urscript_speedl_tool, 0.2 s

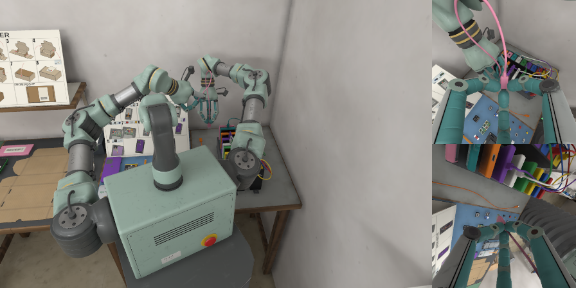R -20 741 1014, 4 90 -43, -2 -43 -90, 2, tips 0 -8 146, 8 5 146, -7 5 146. L -58 605 956, 59 66 47, 80 -40 -44, 9, tips 0 14 134, 13 -7 132, -8 -5 130. Base. Camera 1002, 1 66 75, 100 -2 0

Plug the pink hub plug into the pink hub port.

speedl(in_tool([0.211, -0.094, -0.021, 0.07, 0.05, -0.05]), a=5) # right
rq_move(255) # right
set_thumb([0.000, 0.000, 0.000]) # right
set_index([0.000, 0.000, 0.000]) # right
set_middle([0.000, 0.000, 0.000]) # right
speedl(in_tool([-0.009, 0.001, 0.096, -0.18, -0.02, 0.20]), a=5) # left
rq_move(255) # left
set_thumb([0.000, 0.000, 0.000]) # left
set_index([0.000, 0.000, 0.000]) # left
set_middle([0.000, 0.000, 0.000]) # left
set_base([0.000, 0.000, 0.00])
